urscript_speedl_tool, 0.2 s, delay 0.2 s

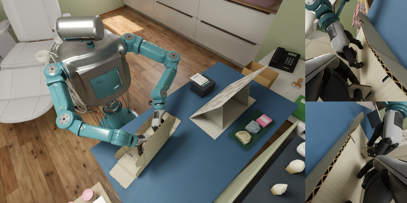R -71 890 390, 25 92 -29, 77 -1 63, 37, tips 15 11 113, 15 84 115, 6 43 75. L 1 870 476, 33 87 -37, 42 22 88, 0, tips 14 -32 109, 20 -46 105, 7 -45 63. Base. Camera 898, -5 77 63, 100 6 0

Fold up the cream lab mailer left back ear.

speedl(in_tool([0.000, 0.000, 0.000, 0.00, 0.00, 0.00]), a=5) # right
rq_move(134) # right
set_thumb([0.000, 0.000, 0.000]) # right
set_index([0.000, 0.000, 0.000]) # right
set_middle([0.000, 0.000, 0.000]) # right
speedl(in_tool([0.002, -0.034, 0.011, -0.11, 0.11, -0.67]), a=5) # left
rq_move(255) # left
set_thumb([0.000, 0.000, 0.000]) # left
set_index([0.000, 0.000, 0.000]) # left
set_middle([0.000, 0.000, 0.000]) # left
set_base([0.000, 0.000, 0.00])
